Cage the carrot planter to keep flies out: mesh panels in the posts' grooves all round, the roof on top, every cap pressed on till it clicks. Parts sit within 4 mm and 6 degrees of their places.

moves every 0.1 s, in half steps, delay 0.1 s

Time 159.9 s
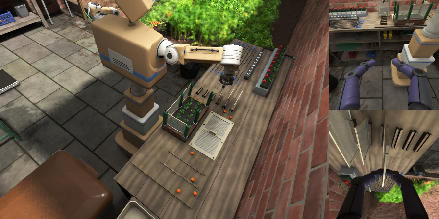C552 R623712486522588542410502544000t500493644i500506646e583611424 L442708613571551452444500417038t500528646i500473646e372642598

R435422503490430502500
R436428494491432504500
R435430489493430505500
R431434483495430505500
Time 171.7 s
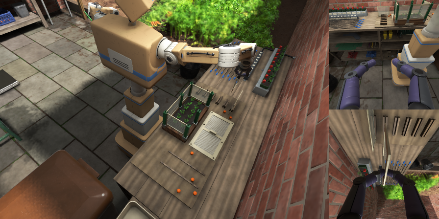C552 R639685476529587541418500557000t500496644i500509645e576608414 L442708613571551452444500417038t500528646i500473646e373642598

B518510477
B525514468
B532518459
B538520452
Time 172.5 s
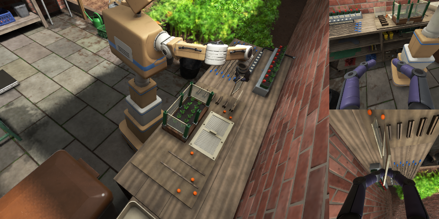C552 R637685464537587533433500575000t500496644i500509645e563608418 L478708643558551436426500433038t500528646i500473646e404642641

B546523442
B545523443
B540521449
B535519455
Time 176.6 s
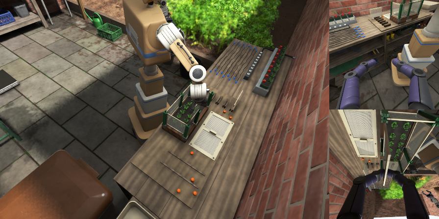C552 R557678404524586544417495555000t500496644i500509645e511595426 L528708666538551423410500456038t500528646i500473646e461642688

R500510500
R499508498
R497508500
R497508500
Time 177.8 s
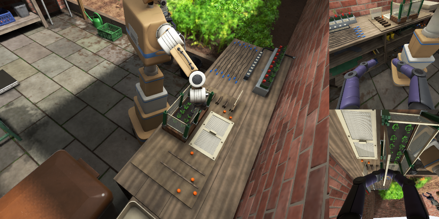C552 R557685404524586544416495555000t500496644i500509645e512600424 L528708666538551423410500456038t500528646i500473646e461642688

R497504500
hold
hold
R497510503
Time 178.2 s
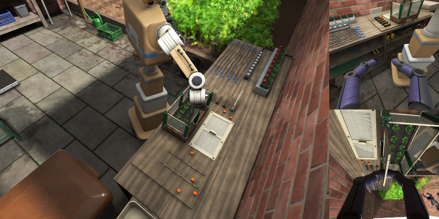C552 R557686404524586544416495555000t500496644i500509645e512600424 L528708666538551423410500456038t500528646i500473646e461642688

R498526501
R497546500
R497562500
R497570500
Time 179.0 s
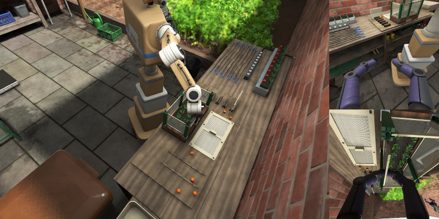C552 R557709404524586545416495554000t500496644i500509645e514616418 L528708666538551423410500456038t500528646i500473646e461642688

R497534500
R497522500
R497516500t500525484i500459469
Rt500509495i500484492
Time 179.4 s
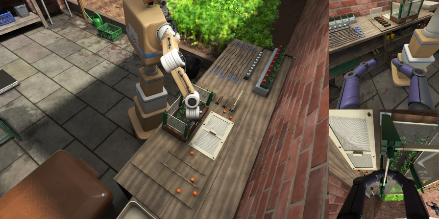C552 R557717404524586544416495554000t500496644i500509645e515620417 L528708666538551423410500456038t500528646i500473646e461642688

R497500500t500499500i500501500
Rt500497500i500503500
Rt500496500i500505500
Rt500488500i500509500
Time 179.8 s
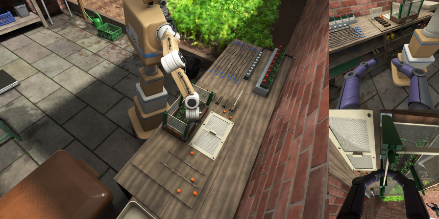C552 R557718404524586544416495555002t500492645i500512646e515620417 L528708666538551423410500456038t500528646i500473646e461642688

Rt500488501i500509501
Rt500491501i500505501
Rt500497501
hold
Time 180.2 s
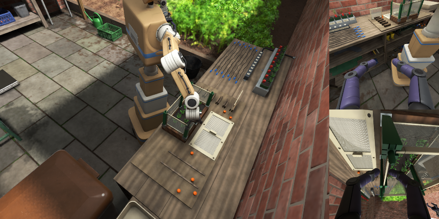C552 R557718404524586544416495555022t500481645i500519646e515620417 L528708666538551423410500456038t500528646i500473646e461642688

hold
R497484500
R498468501
R497450503
R505438506
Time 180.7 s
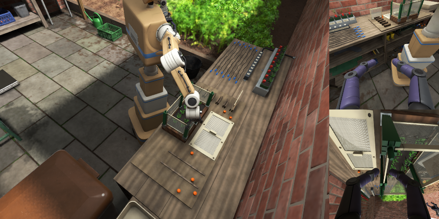C552 R557713404524587544416495555022t500481646i500519646e514616418 L528708666538551423410500456038t500528646i500473646e461642688

R531442523
R561456542
R585474558
R599488568500502497500
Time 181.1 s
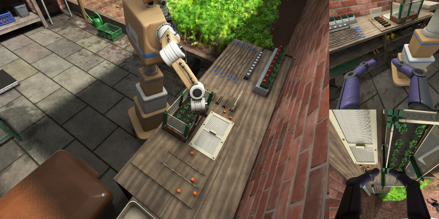C552 R564704409524587544416495555022t500481646i500519646e515610419 L527708666538551423410500456038t500528646i500473646e461642688

R603498569
R599504568
R599508568499502498500
R603512569
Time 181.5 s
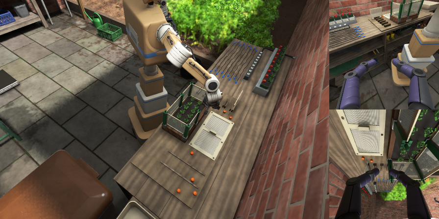C552 R588704425525587543417496555022t500481646i500519646e527614419 L528708666538551423410500456038t500528646i500473646e460642688

R600514569500502497500e568548505
R599516568499502496500
R602518568
R599522565
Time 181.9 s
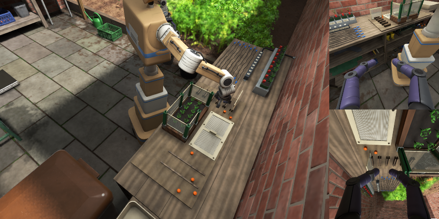C552 R610707439526587543417497556022t500481646i500519646e543625422 L528708666538551423410500456038t500528646i500473646e460642688

R599522565497502497500
R598526566
R597528569499502498500
R592530569e608538608
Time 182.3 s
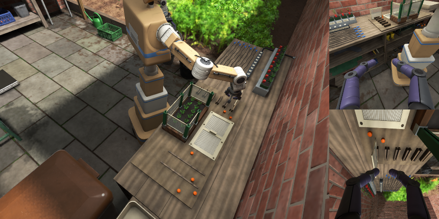C552 R630712451527587542418499557022t500481646i500519646e557638430 L528708666538551423410500456038t500528646i500473646e460642688

R574526557e592510608
R558518539e577496603
R548518527497502497500
R540512518
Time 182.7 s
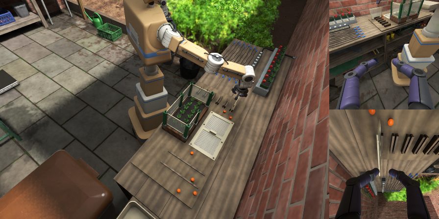C552 R647720465527587542418498557022t500481646i500519646e580643457 L528708667538551423410500456038t500528646i500473646e460642688

R525510513
R508508506
R500504500
hold
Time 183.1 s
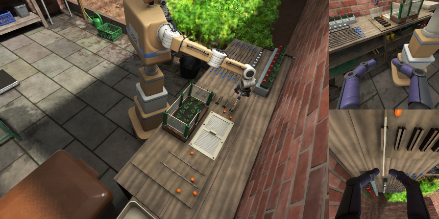C552 R652722467528587541418499557022t500481646i500519646e582645462 L528708667538551423410500456038t500528646i500473646e460642688

R494498500499500498500
hold
hold
R494510500
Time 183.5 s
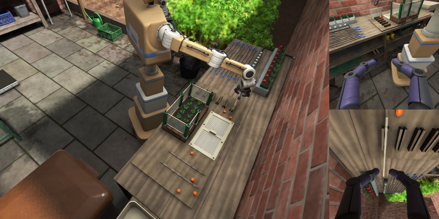C552 R652723467528587541418500557022t500481646i500519646e582645462 L528708667538551423410500456038t500528646i500473646e460642688

R494524500
R496534501
R496538501500500497500t500505500i500495500
R496534501
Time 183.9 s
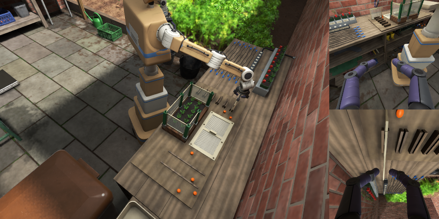C552 R652727467528587541418500557022t500481646i500519646e582648463 L528708667538551423410500456038t500528646i500473646e460642688

R496524498t500505500i500495500
R496510498t500505500i500495500
R496502501t500505500i500495500
Rt500505500i500495500
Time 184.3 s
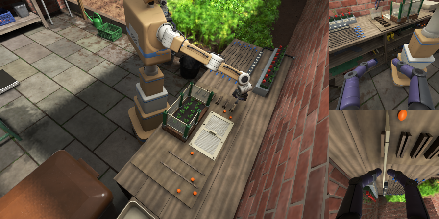C552 R652733467529586541418500557009t500488646i500513647e581653464 L528708667538551423410500456038t500528646i500473646e460642688

Rt500505500i500495500
Rt500505500i500495500
Rt500501500i500499500
Rt500514492i500478488
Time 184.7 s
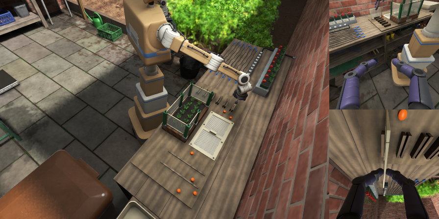C552 R652734467529586541418501557001t500492647i500510647e581653464 L528708667538551423410500456038t500528646i500473646e460642688

Rt500528481i500459470
Rt500536471i500451453
Rt500534473i500452455
R493494501t500534474i500451456
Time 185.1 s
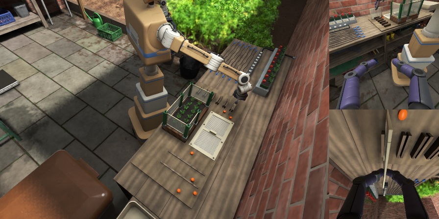C552 R652734467529586541418501557000t500495644i500508646e581653464 L528708667538551423410500456038t500528646i500473646e460642688

hold
hold
R496496501
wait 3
Re498496491
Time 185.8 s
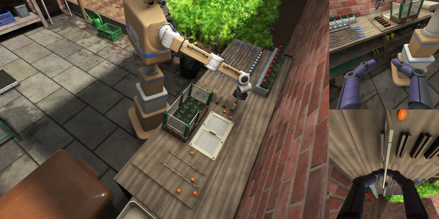C552 R652733467529586541418501557000t500495644i500508646e581653464 L528708667538551423410500456038t500528646i500473646e460642688

Re497490481
R494490500
R494476500
R496458501
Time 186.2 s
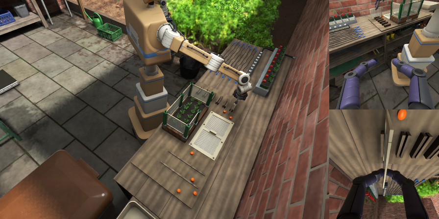C552 R652733467529586541418501557000t500495644i500508646e580650460 L528708666538551423410500456038t500528646i500473646e460642688

R496438501
R483426496501500502500
R461420486507502505500
R435418474514504507500
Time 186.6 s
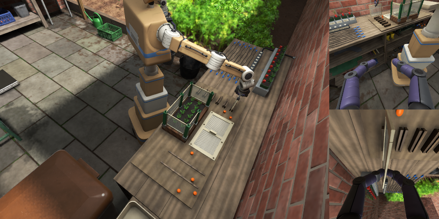C552 R650720466529586541418500558000t500495644i500508646e576640449 L528708667538551423410500456038t500528646i500473646e460642688

R416418467517504507500
R402416464517502507500
R399420463515502505500
R399422463513502502500
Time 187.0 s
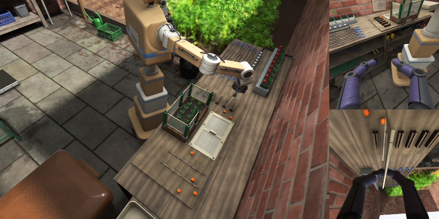C552 R633703459527583549420491560000t500495644i500508646e557633429 L527708666538551423410500456038t500528646i500473646e460642688

R396424463510500499500
R395428462507498499500
R394432460503496500500t500533475i500451455e412484466
R392434462497494500500e405462474
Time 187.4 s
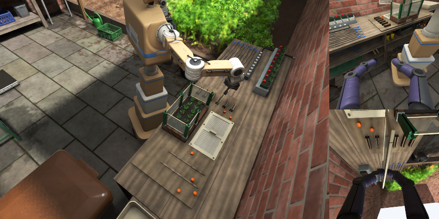C552 R612688451529580553421489560000t500495644i500508646e535631419 L527708666538551423410500456038t500528646i500473646e460642688

R391436460492494499500e402442485
R391444460489492502500e405432495
R397460465486492502500e412424508
R418484473487492503500e431430515
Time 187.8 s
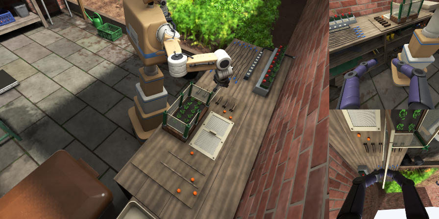C552 R592677443528583549419493558000t500495644i500508646e519622417 L527708666538551423410500456038t500528646i500473646e460642688

R449506484493496504500e461456513
R478516493497498503500
hold
R497502497
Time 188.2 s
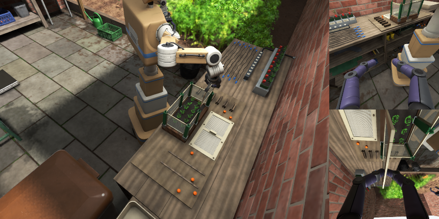C552 R581677439525587544417496555000t500495644i500508646e509612419 L528708667538551423410500456038t500528646i500473646e461642688

R496498498
hold
hold
R500498500500498500500
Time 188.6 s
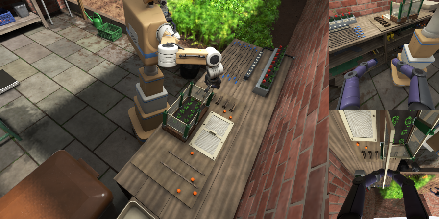C552 R581678439525586544417496555000t500495644i500508646e509612419 L527708666538551423410500456038t500528646i500473646e460642688

R502500499
R500504497
R499506498
R497506500
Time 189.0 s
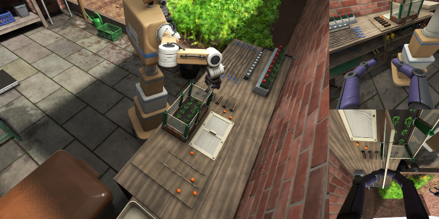C552 R581679439524587544416495555000t500495644i500508646e510613419 L528708666538551423410500456038t500528646i500473646e460642688

R497506500
R497508500
R497508500
R497508500
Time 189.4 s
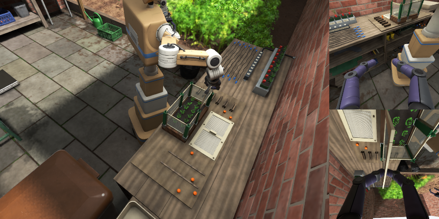C552 R581681439524586544416496555000t500495644i500508646e510614419 L527708666538551423410500456038t500528646i500473646e460642688

R497508500
R497508500
R499508498
R497508500
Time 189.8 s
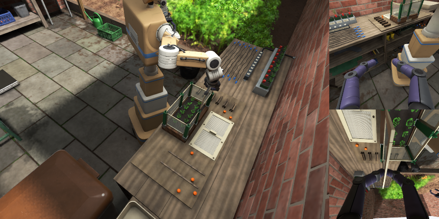C552 R581683439524587544416496555000t500495644i500508646e510614418 L528708666538551423410500456038t500528646i500473646e460642688

R497506500
R497506500
R497508500
R497508500
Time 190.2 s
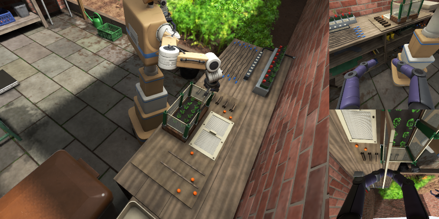C552 R581685439524586544416496555000t500495644i500508646e510615418 L528708666538551423410500456038t500528646i500473646e460642688

R497506500
hold
hold
hold
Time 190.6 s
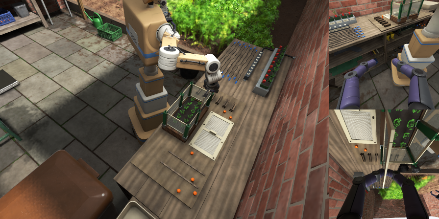C552 R581686439524586544416496555000t500495644i500508646e510616418 L528708666538551423410500456038t500528646i500473646e460642688

hold
hold
R500498500t500533476i500451454
hold
R499498498
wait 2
R497510500
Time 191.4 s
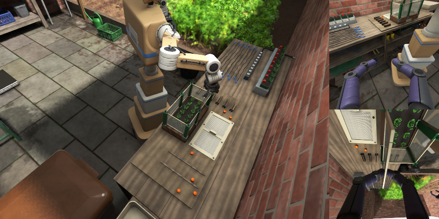C552 R581687439524586544416496555000t500495644i500508646e510616418 L528708666538551423410500456038t500528646i500473646e460642688

R497524500
R497544500
R499562498
R499568498
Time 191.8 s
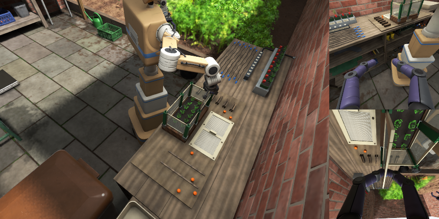C552 R581694439524586544416495554000t500495644i500508646e511619417 L527708666538551423410500456038t500528646i500473646e460642688

R499570498
R497568500
R496566501
R497550500
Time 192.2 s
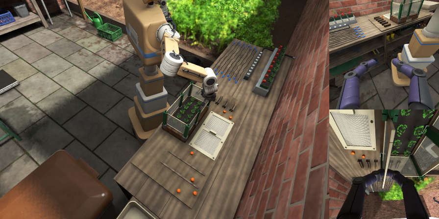C552 R581709439524586544416495554000t500495644i500508646e515624416 L528708666538551423410500456038t500528646i500473646e460642688

R497532500e506520498
R496522498
R497514500t500526483i500459468
R497508500t500509495i500483492
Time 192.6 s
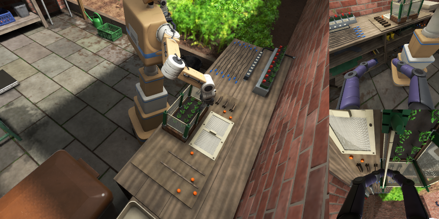C552 R581717439524586544416495555000t500495644i500508646e516627416 L528708666538551423410500456038t500528646i500473646e460642688

Rt500499500i500501500
Rt500497500i500503500
Rt500496500i500505500
Rt500489500i500510500
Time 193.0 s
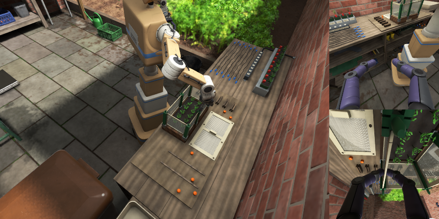C552 R581718439524586544416496555002t500492645i500511646e516627416 L528708666538551423410500456038t500528646i500473646e460642688

Rt500489501
Rt500492501i500506500
hold
hold
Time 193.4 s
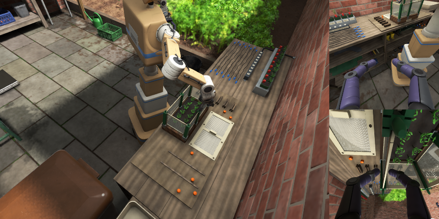C552 R581718439524586544416496555021t500481646i500519646e516627416 L528708666538551423410500456038t500528646i500473646e460642688

hold
hold
R498482501t500495500i500504500
R498466501
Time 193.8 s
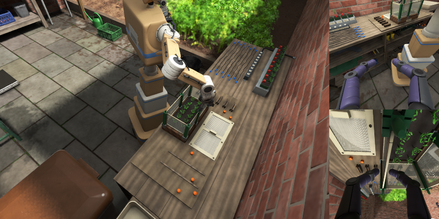C552 R581717439524587544416496555022t500481646i500519646e516627416 L528708666538551423410500456038t500528646i500473646e460642688

R499448498499498498500
R500438494496496498500
R511450482486484493500
R525474470475470487500
